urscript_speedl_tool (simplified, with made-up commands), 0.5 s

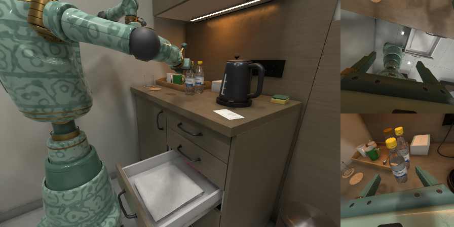R 92 64 948, 40 39 83, 90 1 -44, 95. L -212 -65 972, 0 100 0, 54 0 -84, 110. Camera 664, 0 33 94, 100 1 0

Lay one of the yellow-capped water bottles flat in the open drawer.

right: speedl(in_tool([-0.036, 0.001, 0.072, 0.00, 0.00, 0.01]), a=5)
right: rq_move(41)
left: speedl(in_tool([0.000, 0.000, 0.000, 0.00, 0.00, 0.00]), a=5)
left: rq_move(0)
